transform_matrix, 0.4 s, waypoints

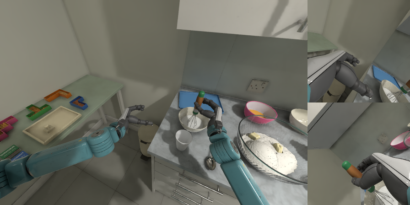R 571 -101 194, 69 72 -1, 72 -69 3, 22, tips 16 33 123, 21 70 126, 6 70 126. L 488 130 152, 54 -77 -35, -82 -57 0, 90, tips 15 6 125, 21 -100 126, 4 -99 126. Base. Head 12 41. Camera 122 17 558, 74 15 -66, 20 -98 0
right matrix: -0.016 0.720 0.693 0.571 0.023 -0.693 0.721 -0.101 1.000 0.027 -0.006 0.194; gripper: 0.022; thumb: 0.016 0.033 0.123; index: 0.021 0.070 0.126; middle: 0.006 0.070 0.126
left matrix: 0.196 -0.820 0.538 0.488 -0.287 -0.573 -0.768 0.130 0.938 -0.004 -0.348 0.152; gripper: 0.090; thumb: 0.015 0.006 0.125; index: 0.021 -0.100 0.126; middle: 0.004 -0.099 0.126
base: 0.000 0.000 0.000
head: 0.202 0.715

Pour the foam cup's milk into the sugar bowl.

right matrix: -0.016 0.721 0.693 0.571 0.023 -0.693 0.721 -0.101 1.000 0.027 -0.005 0.194; gripper: 0.008; thumb: 0.020 0.059 0.112; index: 0.020 0.053 0.121; middle: 0.005 0.060 0.123
left matrix: 0.196 -0.820 0.539 0.488 -0.287 -0.573 -0.768 0.130 0.938 -0.005 -0.348 0.152
